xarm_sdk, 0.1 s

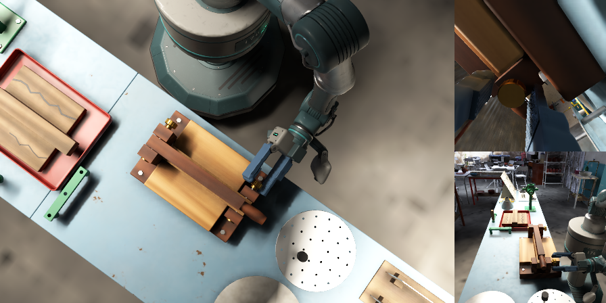R 486 -315 68, 17 -99 1, 82 14 -55, 44. Base. Camera 437 -390 1314, -6 6 -100, 71 71 0
arm.set_servo_cartesian([486.4, -314.7, 68.2, -89.0, 56.5, -169.4])
arm.set_gripper_position(413)
base.move(0.0, 0.0, 0.0)

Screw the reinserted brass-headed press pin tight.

arm.set_servo_cartesian([479.5, -315.7, 61.2, -89.7, 26.3, -170.2])
base.move(0.1, 0.0, 0.0)
